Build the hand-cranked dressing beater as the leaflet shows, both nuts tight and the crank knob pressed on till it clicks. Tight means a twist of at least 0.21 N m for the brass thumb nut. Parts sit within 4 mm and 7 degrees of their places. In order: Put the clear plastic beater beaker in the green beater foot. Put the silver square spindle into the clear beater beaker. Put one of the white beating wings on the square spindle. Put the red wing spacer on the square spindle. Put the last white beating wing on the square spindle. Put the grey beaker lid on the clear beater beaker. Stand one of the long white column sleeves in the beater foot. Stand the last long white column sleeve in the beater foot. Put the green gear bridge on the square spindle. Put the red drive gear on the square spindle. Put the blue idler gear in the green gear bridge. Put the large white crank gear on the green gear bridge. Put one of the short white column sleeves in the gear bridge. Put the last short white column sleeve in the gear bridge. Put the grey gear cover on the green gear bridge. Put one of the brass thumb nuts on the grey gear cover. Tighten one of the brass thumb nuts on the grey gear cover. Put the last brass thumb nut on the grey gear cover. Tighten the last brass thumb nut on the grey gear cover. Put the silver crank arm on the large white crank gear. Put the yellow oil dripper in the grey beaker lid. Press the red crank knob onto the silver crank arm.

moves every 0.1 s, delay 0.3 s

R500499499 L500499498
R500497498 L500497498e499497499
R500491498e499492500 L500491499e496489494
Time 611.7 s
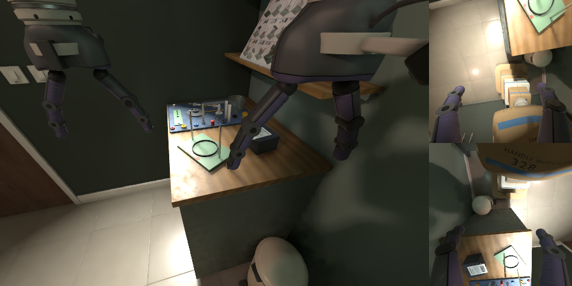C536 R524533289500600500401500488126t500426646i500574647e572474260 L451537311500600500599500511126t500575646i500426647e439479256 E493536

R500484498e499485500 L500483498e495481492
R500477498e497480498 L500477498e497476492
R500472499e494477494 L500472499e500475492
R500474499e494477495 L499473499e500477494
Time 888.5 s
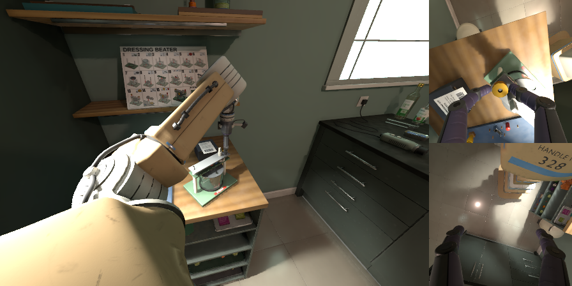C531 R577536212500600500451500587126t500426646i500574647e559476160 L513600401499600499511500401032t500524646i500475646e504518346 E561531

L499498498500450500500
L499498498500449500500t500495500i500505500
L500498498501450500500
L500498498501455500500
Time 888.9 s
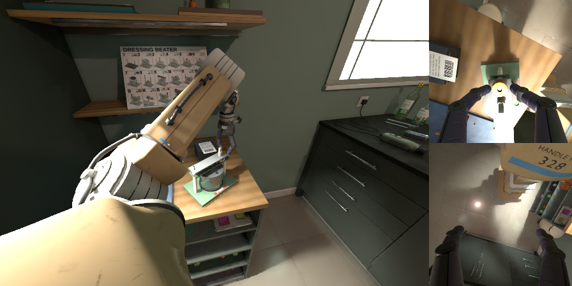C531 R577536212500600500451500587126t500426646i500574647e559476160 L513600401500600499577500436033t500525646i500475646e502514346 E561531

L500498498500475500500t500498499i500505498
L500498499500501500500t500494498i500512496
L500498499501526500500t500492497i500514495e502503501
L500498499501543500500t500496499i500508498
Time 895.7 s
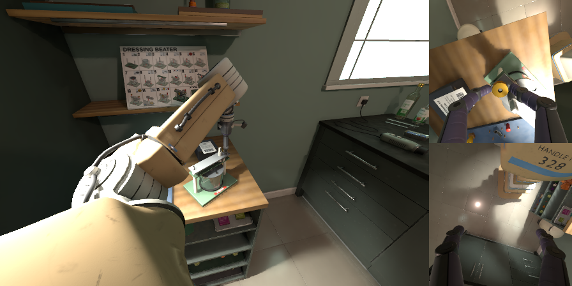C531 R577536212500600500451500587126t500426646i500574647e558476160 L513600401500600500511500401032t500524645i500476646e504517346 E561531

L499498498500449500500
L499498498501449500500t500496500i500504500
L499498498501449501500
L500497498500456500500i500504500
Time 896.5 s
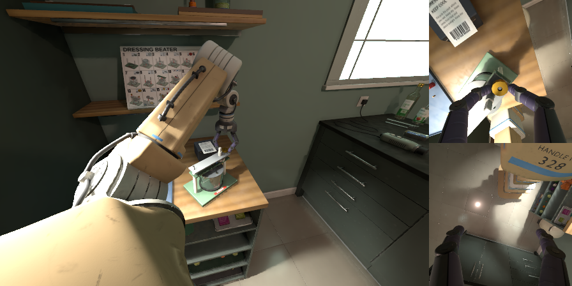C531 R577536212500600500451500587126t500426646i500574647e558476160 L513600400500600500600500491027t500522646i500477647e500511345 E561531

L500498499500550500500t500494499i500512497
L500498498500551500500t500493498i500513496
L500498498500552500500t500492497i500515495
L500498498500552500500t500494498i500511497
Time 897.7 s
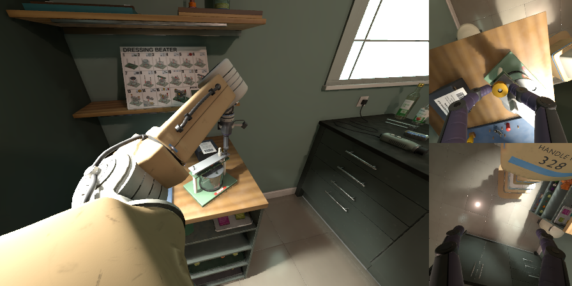C531 R577536212500600500451500587126t500426646i500574647e559476159 L513600401500600500511500401030t500523645i500476646e504518346 E561531

L500498498501449500500
L499498498501449500500t500497500
L499498498500448500500
L499498498500454500500t500497501
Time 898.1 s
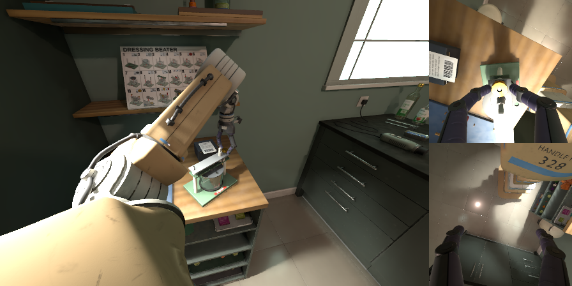C531 R577536212500600500451500587126t500426646i500574647e559476160 L513600400500600500577500436031t500524645i500476646e502514345 E561531

Lt500499500i500504499
L500498499501501501500t500496498i500510497
L500498499500526500500t500491496i500516495
L500498499500544500500t500494498i500510497e502506503
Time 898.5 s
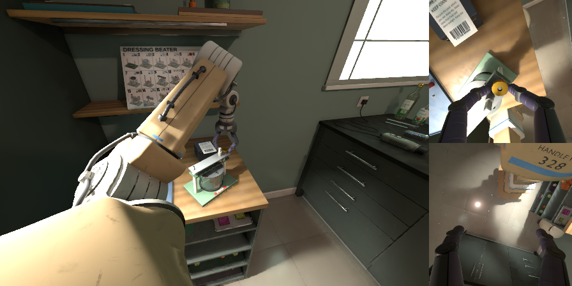C531 R577536212500600500451500587126t500426646i500574647e559476160 L513600400500600500600500491028t500522646i500476646e501511345 E561531

L500498499500551500500i500510497
L500497499500552500500t500494498i500512496
L501498499500553499500t500492498i500513496
L501498498500552499500t500494498i500510497
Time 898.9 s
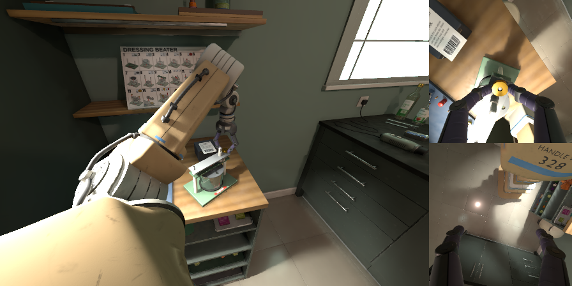C531 R577536213500600500451500587126t500426646i500574647e559476160 L513600400500600500581500441025t500521645i500479646e502513345 E561531

L500498498500552500500t500498499i500503499
L500498498500546500500t500502500i500498500
L499498497500528500500
L498498497500509500500
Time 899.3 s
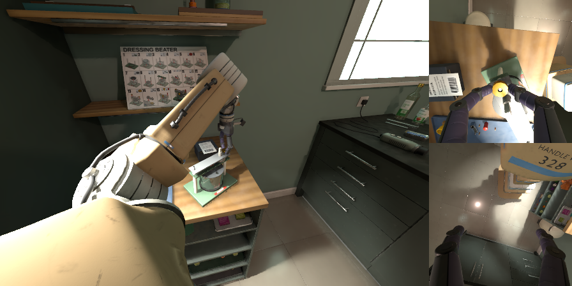C531 R577536212500600500451500587126t500426646i500574647e559476160 L513600401500600500516500401025t500521645i500479646e505518346 E561531

L499498498
hold
L499498498500500500500
L499498498500499500500
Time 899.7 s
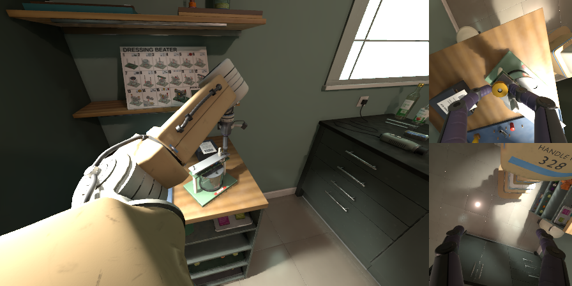C531 R577536212500600500451500587126t500426646i500574647e559476160 L513600401500600500490500400029t500522645i500477646e505519346 E561531

L499499498500497500500
L499499498500490500500
L499498498500473500500
L500498498500457500500
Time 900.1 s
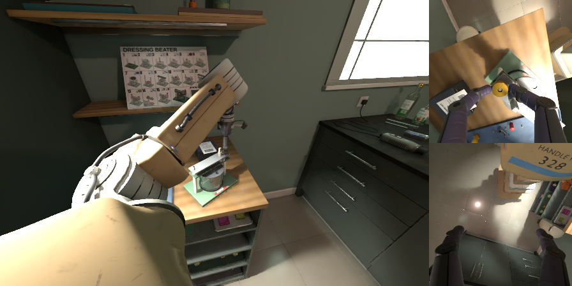C531 R577536212500600500451500587126t500426646i500574647e559476160 L513600401500600500492500400029t500522645i500477646e505519347 E561531

L500498498500450500500e494489498
L499498498500448500500
L499498498501449500500
L500498498501449500500t500500501i500499501
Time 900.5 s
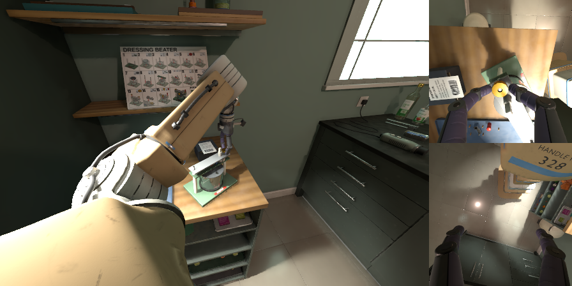C531 R577536212500600500451500587126t500426646i500574647e559476160 L513600401500600500547500412029t500522645i500477646e503516346 E561531

L500498498500449500500t500497499i500505499
L500498499500455500500t500493498i500511497
L499498498t500490497i500516495
L499498498501501500500
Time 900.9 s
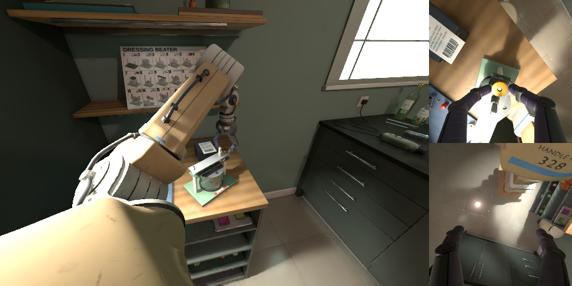C531 R577536212500600500451500587126t500426646i500574647e559476160 L513600401500600500595500470029t500522646i500476646e501512345 E561531

L500498498501526500500t500491498
L500498498500543500500t500490497i500514496
L500498498500550500500
L500498498500551500500i500515495e504509502
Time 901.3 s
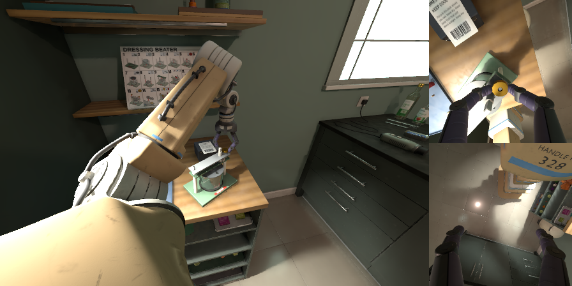C531 R577536212500600500451500587126t500426646i500574647e559476160 L513600401500600500596500473024t500520645i500479646e501512345 E561531

L499498498500551500500
L500498499500551500500t500494498i500511497
L500498499500551500500t500498499i500503499
L499498498500546500500t500501500i500498500e500507504
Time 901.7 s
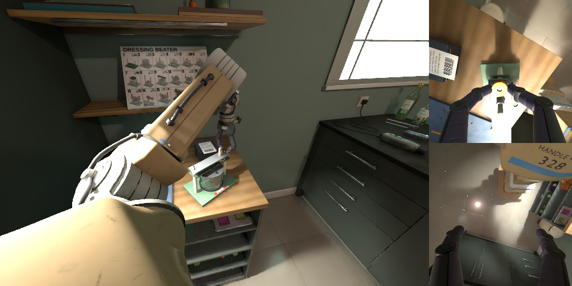C531 R577536212500600500451500587126t500426646i500574647e559476160 L513600400500600500551500414024t500520645i500479646e503515346 E561531

L499499498500525500500t500502500i500497500
L499499498500500500500
L499498498500474500500
L499498498500456500500i500501500
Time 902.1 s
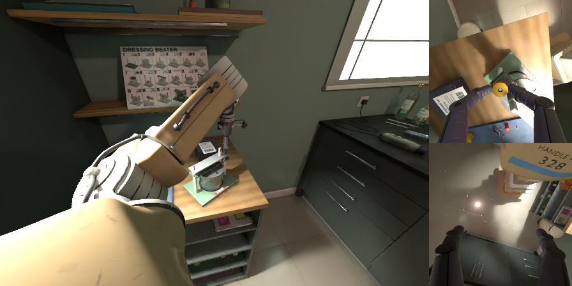C531 R577536212500600500451500587126t500426646i500574647e559476160 L513600401500600500493500400028t500522646i500477646e504518346 E561531

L499498498500449500500t500501500i500501500
L499498498501449500500t500502500
L500498498501449500500i500499500e495489497
L500498498500449500500t500497501i500504501
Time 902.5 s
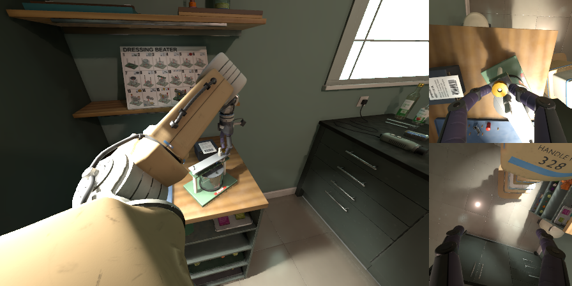C531 R577536212500600500451500587126t500426646i500574647e559476160 L513600401500600500547500412029t500523646i500476646e503516346 E561531

L499498498500448500500
L499498498501455500500t500499499i500503499
L500498498501477500500t500497498i500507497
L500498498500502500500t500492497i500513495
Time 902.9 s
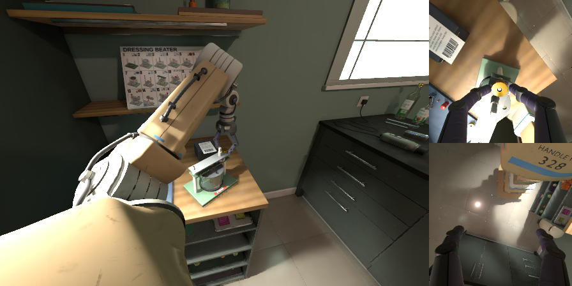C531 R577536212500600500451500587126t500426646i500574647e559476160 L513600401500600500596500471028t500522646i500477647e500511345 E561531

L500498499500526500500t500492497i500513495
L500498499500544500500t500490497i500515495
L500497499501551500500i500516495
L500497498500552500500
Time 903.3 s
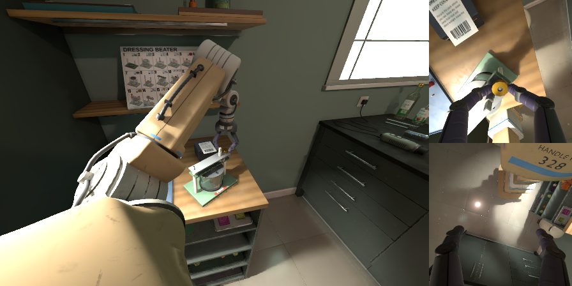C531 R577536212500600500451500587126t500426646i500574647e559476160 L513600400500600500597500475025t500521645i500479646e501511345 E561531

L500498499500552500500e503509503
L500498499500552499500t500494498i500511497
L500497498500552499500t500498499i500503499
L501498498500548500500t500501500i500499500
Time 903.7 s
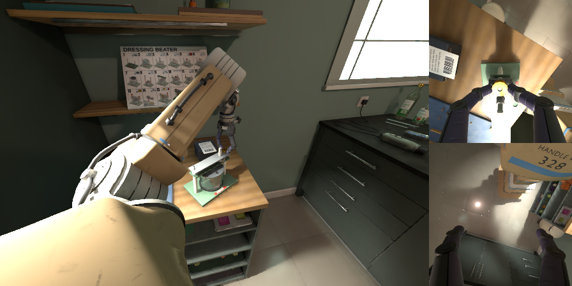C531 R577536212500600500451500587126t500426646i500574647e559476160 L513600401500600500552500415024t500520645i500479646e503515345 E561531

L501498498500530500500t500502500i500498500
hold
hold
L498498498500500500500
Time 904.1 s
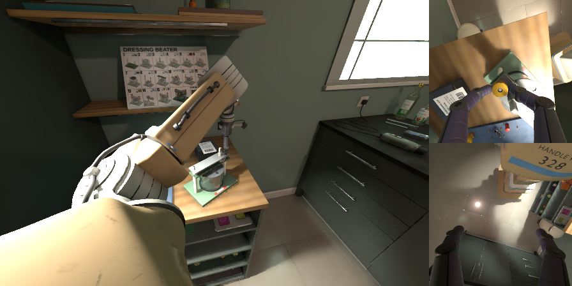C531 R577536212500600500451500587126t500426646i500574647e559476160 L513600400500600500491500400028t500522645i500477646e505519346 E561531

L498499498500499500500
L499499498500497500500
L499499498500490500500
L499498498500473500500
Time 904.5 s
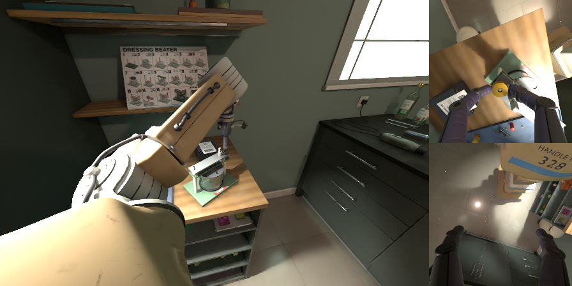C531 R577536212500600500451500587126t500426646i500574647e559476160 L513600401500600500491500400029t500523645i500477647e504519346 E561531

L499498498500457500500t500501500
L499498498500450500500i500499500
L500498498500449500500t500502500e494489498
L500498498501448500500
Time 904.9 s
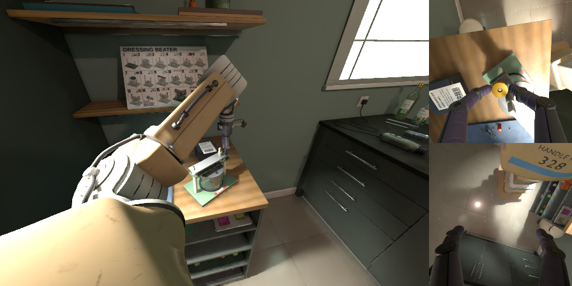C531 R577536212500600500451500587126t500426646i500574647e559476160 L513600401500600500529500404030t500523645i500476647e503517346 E561531

L499498498501450501500t500499501i500502500
L499498498500450501500t500497500i500506499
L500498499500455500500t500496500i500505500
L500498499501475500500t500497499i500505499
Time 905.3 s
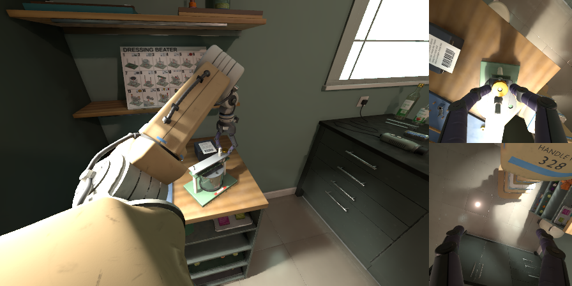C531 R577536212500600500451500587126t500426646i500574647e559476160 L513600400500600500588500452032t500524646i500476647e501512345 E561531

L500498498501501500500t500494498i500510497
L500498498500526500500t500490496i500516494
L500498498500544500500
L500498498500551500500t500490497i500516494
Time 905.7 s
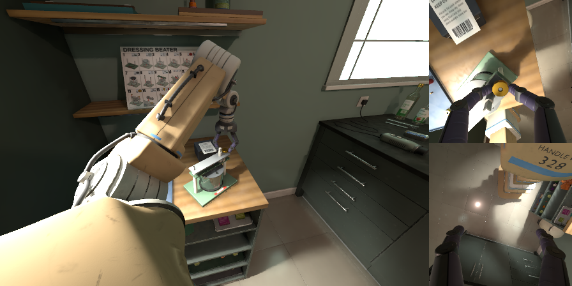C531 R577536212500600500451500587126t500426646i500574647e559476160 L513600401500600500599500487026t500522646i500479646e500511345 E561531

L499498498500552500500e503508502
L499497498500551499500
L500497498500551499500t500494498i500511496
L500498498500552500500t500498499i500503499
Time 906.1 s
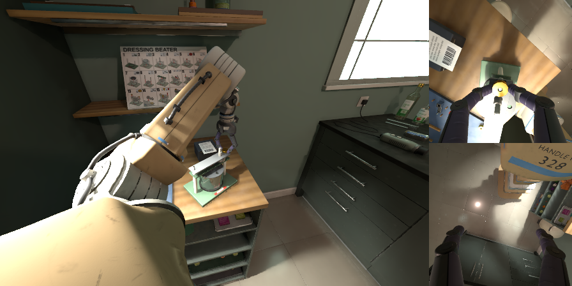C531 R577536212500600500451500587126t500426646i500574647e559476160 L513600400500600500567500425024t500520645i500479646e503514345 E561531

L500498498500545500500t500501500i500499500
L500498498500525500500t500502500i500498500
L499498498500499500500
L498498498500474500500
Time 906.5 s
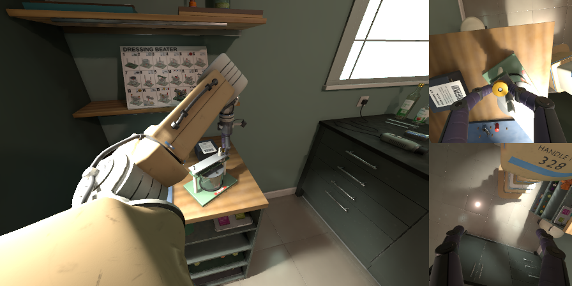C531 R577536212500600500451500587126t500426646i500574647e559476160 L513600401500600500499500400027t500522645i500478646e505518346 E561531

L499498498500456500500
L499498498500449500500
L499499498500448500500e493489499
L499498498500450500500
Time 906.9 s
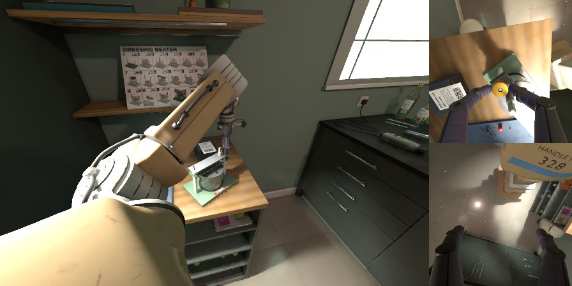C531 R577536212500600500451500587126t500426646i500574647e558476160 L513600401500600500528500404029t500523645i500477646e504517346 E561531

L500498498501449500500i500501500
L500498498501448500500t500497500i500506499
L500498498500455500500t500493498i500512496
L499498498500476500500t500490497i500516495
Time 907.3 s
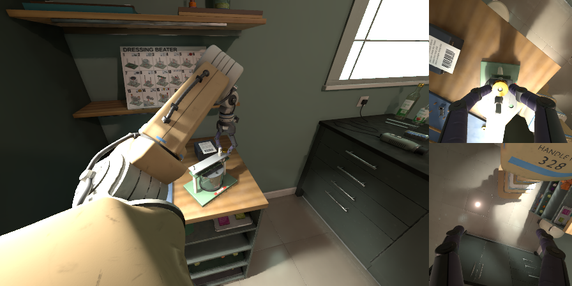C531 R577536212500600500451500587126t500426646i500574647e559476160 L513600401500600500588500452029t500523645i500477646e501512345 E561531

L499498498500501500500
L500498498501526500500t500490497i500515495
L500498498501544500500
L500498498500551500500
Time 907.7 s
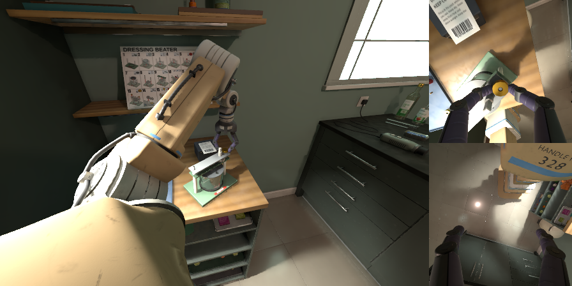C531 R577536212500600500451500587126t500426646i500574647e559476160 L513600400500600499599500487024t500521645i500480646e500510345 E561531

L500498499500552500500
L499498498500551500500e503509503
L500498498500552500500t500494498i500511497
L500498498500552500500t500498499i500503499
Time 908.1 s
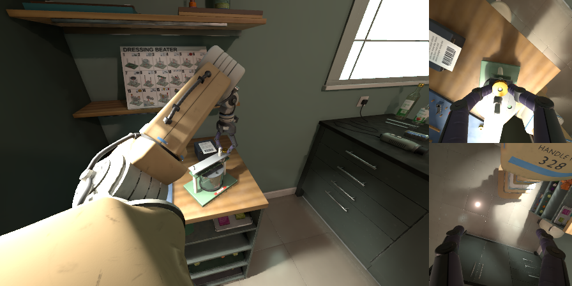C531 R577536212500600500451500587126t500426646i500574647e559476160 L513600401500600500567500426024t500520645i500479646e503514345 E561531

L500498498500546500500t500501500i500499500
L500498498500528500500t500502500i500498500
hold
L498498498500501500500t500501500
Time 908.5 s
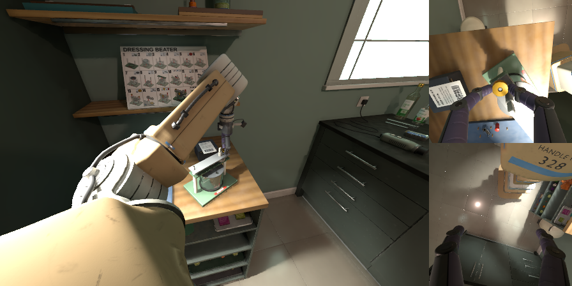C531 R577536212500600500451500587126t500426646i500574647e559476160 L513600401500600500499500400026t500521645i500478646e505518346 E561531

hold
hold
L499498498500499500500
L500499498500496500500
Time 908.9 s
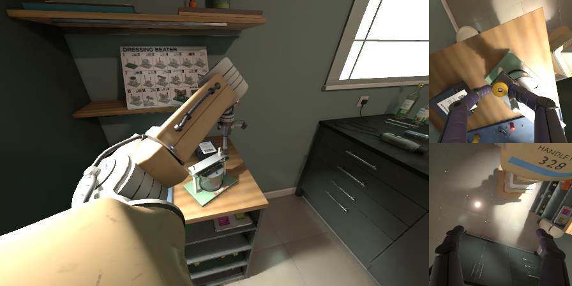C531 R577536212500600500451500587126t500426646i500574647e559476160 L513600401500600500490500400029t500523645i500477646e505519346 E561531

L500499498500490500500
L499498498500473500500
L499498498500457500500
L499498498500450500500t500501500e494489498
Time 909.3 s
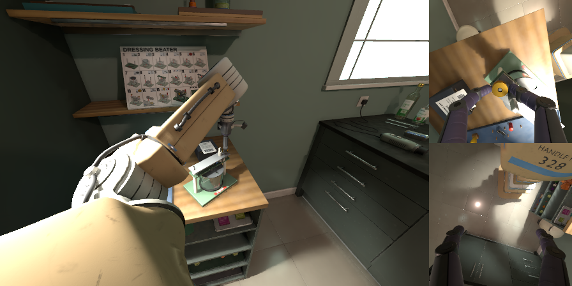C531 R577536212500600500451500587126t500426646i500574647e559476160 L513600401500600500497500400029t500523645i500477646e504519346 E561531

L500498498501449500500
L500498498501448500500i500499500
L500498498500449500500t500499500i500501500
L499498498500449500500t500497500i500505499
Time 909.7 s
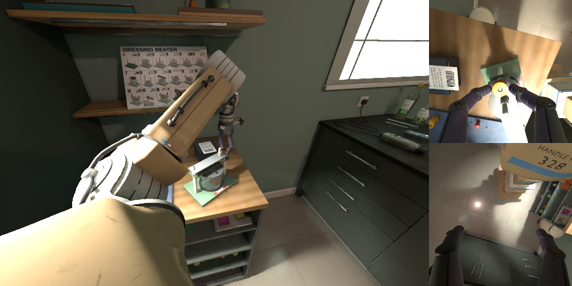C531 R577536212500600500451500587126t500426646i500574647e559476160 L513600401500600500563500422030t500524645i500477646e502514345 E561531

L499498499501454500500t500494498i500511497
L500498498501475500500t500490497i500516495
L500498498500501500500
L500498498500526500500t500491497i500515495
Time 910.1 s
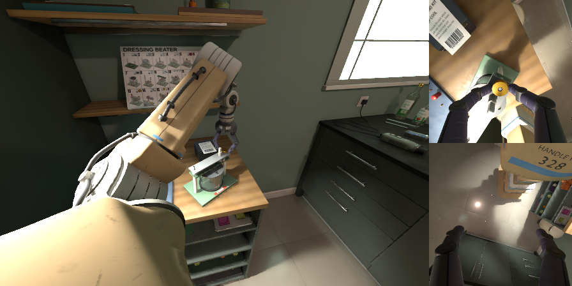C531 R577536212500600500451500587126t500426646i500574647e559476160 L513600401500600500599500485027t500522645i500479646e500511345 E561531

L500498499501544500500t500495499i500510497
L500498498501551500500
L500498498500552500500t500493498i500512496e503509503
L500498498499551500500t500492498i500514496
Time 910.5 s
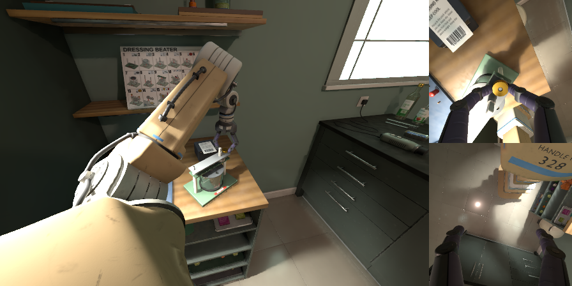C531 R577536212500600500451500587126t500426646i500574647e559476160 L513600401500600500590500457025t500521645i500479646e502512345 E561531

L500498498500551500500t500494498i500510497
L500498498500552500500t500499499i500503499
L500498498500546500500t500502500i500499500
L499498498499524500500t500502500i500498500
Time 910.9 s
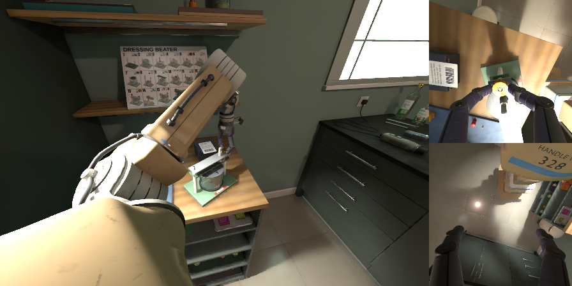C531 R577536212500600500451500587126t500426646i500574647e559476160 L513600401500600500534500406025t500521645i500479646e504516346 E561531

L499498498499499500500i500498500
L498499498500474499500t500501500
L499499498501457500500
L499498498500450500500t500501500e495488497
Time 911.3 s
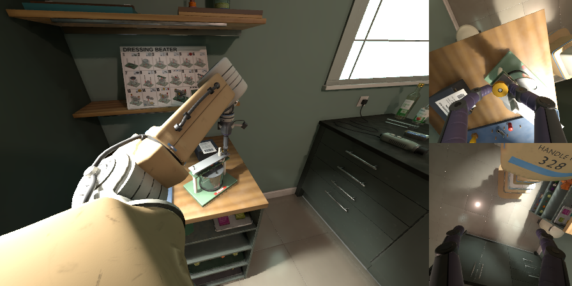C531 R577536212500600500451500587126t500426646i500574647e558476160 L513600401500600499498499400029t500523645i500477646e504519347 E561531

L500498498500448500500t500501500
L499498498500448500500i500499500
L499498498501449500500t500496500i500504500
L500498498501449500500
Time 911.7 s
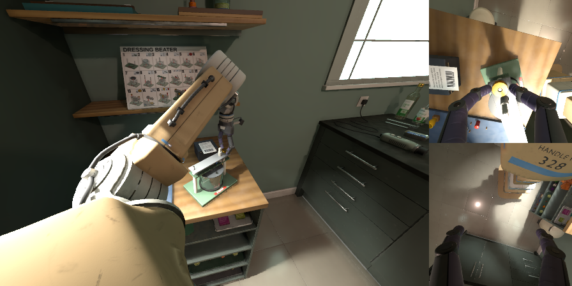C531 R577536212500600500451500587126t500426646i500574647e559476160 L513600401500600499563499422031t500524645i500476646e502514346 E561531

L500498498500455500500t500499500i500501500
L500498499500476500500t500499499i500505498
L500498499500501501500t500494498i500512496
L499498498501526501500t500492498i500513496
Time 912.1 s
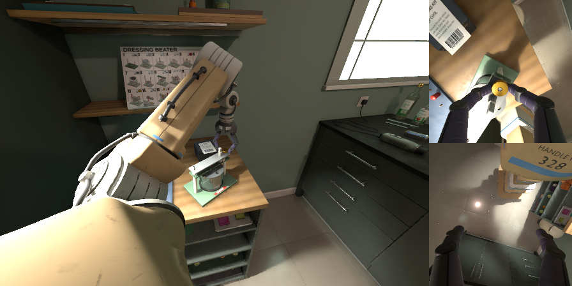C531 R577536212500600500451500587126t500426646i500574647e559476160 L513600400501600500599499486027t500522646i500477647e500511345 E561531

L499498498501544500500t500496499i500507498
L500498498500551500500t500497499
L500498499500551500500t500496499i500508498e502509504
L500498499500552500500t500495498i500510497
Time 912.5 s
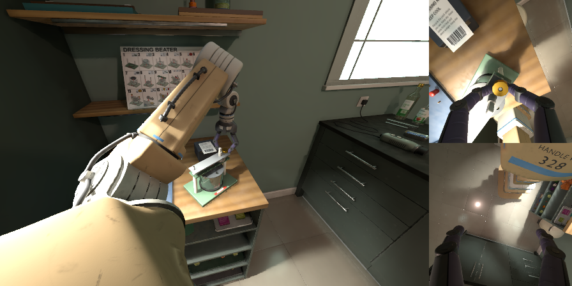C531 R577536212500600500451500587126t500426646i500574647e559476160 L513600400500600500590500456025t500521645i500479646e502512345 E561531

L499498498500551500500t500496499i500507498
L499498498499551500500t500499500i500502500
L500498498499545500500t500501500i500498500
L499498497500528500500t500502500i500497500
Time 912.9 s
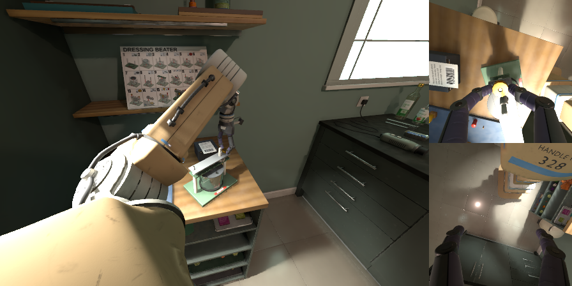C531 R577536212500600500451500587126t500426646i500574647e559476160 L513600401500600501533501406025t500521645i500479646e504516346 E561531

L499498497500510500500i500498500
hold
hold
L499499498500499499500
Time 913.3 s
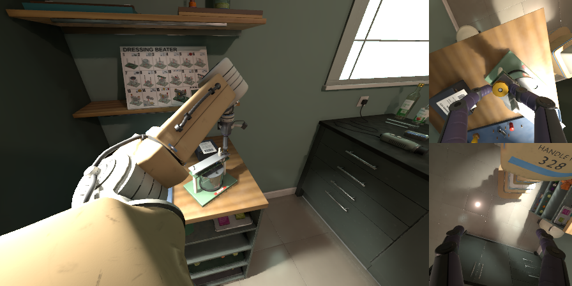C531 R577536212500600500451500587126t500426646i500574647e559476160 L513600401500600500490500400030t500523645i500476646e505519346 E561531

L499499498500496499500
L499498498500490500500
L499498499500473500500
L499499499500456500500
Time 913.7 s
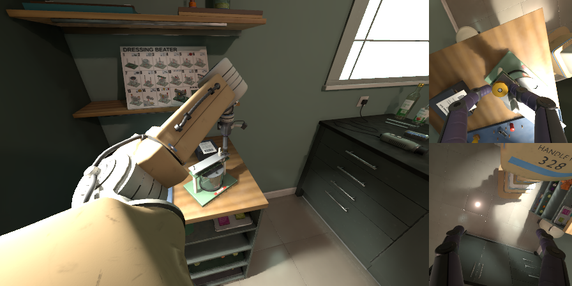C531 R577536212500600500451500587126t500426646i500574647e559476160 L513600400501600500493500400030t500523645i500476646e504519347 E561531

L499498498500450500500t500501500e496490497
L500498498501449500500i500499500
L500498498501449500500
L500498498500450500500t500496500i500504500
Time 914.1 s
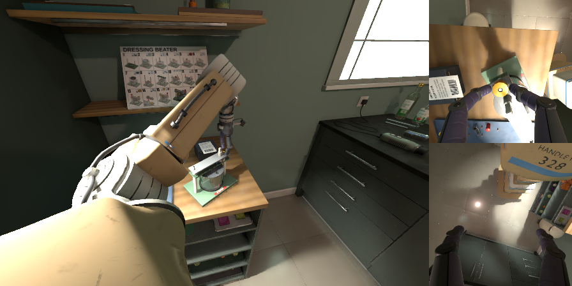C531 R577536212500600500451500587126t500426646i500574647e559476160 L513600401501600499547499412031t500524646i500476646e503516346 E561531

L499498498500449500500
L499498498500454501500t500499500i500501500e493491499
Lt500498499i500505498
L500498498501502500500t500494498i500511497
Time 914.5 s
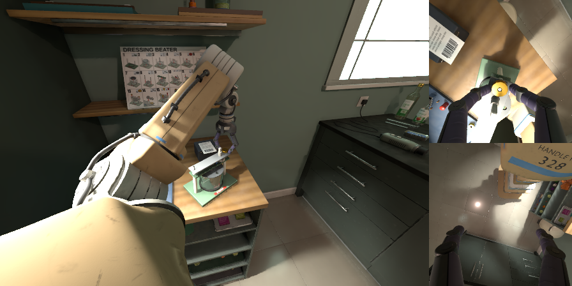C531 R577536212500600500451500587126t500426646i500574647e559476160 L513600401501600500595499470027t500522646i500478647e501512345 E561531

L500498499501526500500t500492498i500513496
L500498499500544500500t500496499i500507498
L500498499500550500500t500497499i500506498
L500498499500551500500t500496499i500507498
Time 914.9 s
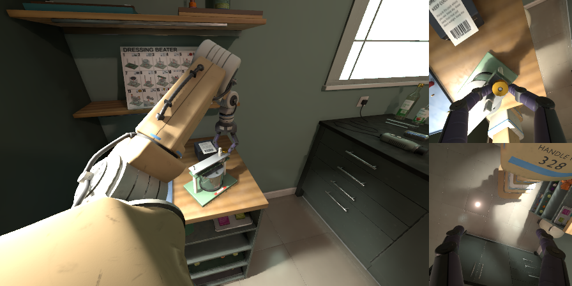C531 R577536212500600500451500587126t500426646i500574647e559476160 L513601400500600500597500474025t500521645i500479646e501511345 E561531

L500498499500552499500t500494498i500509497
L500498498500552499500t500496499i500507498
L499498497500551500500t500499500i500502500
L499498497500546500500t500502500i500498500
